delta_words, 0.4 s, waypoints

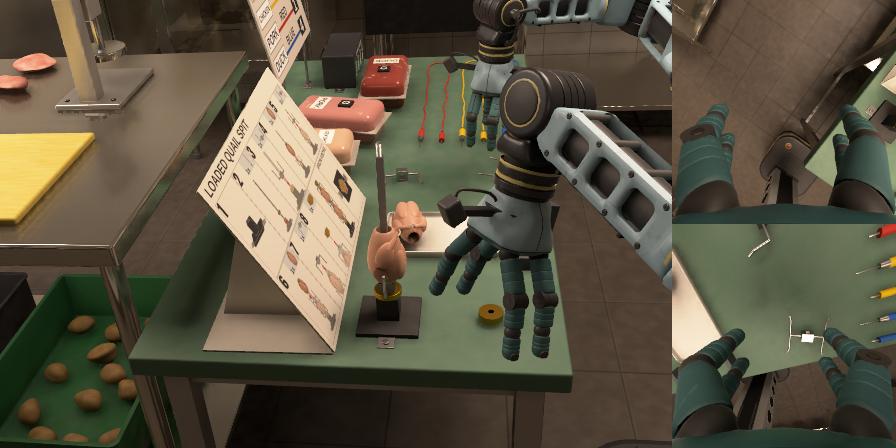R 222 622 1274, -7 100 -1, 43 4 90, 82, tips 19 -49 131, 19 49 131, -19 49 131, -19 -49 132. L 111 517 632, -28 94 -20, -43 7 90, 112, tips 19 66 131, 19 -66 131, -19 -66 131, -19 66 131. Base. Camera 729, -5 53 85, 100 9 0

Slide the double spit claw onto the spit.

R right 31 down 27 away 29 cw 2 tipright 4 open 1t500500500i500500500m500500500r500500500 L right 0 B500500500
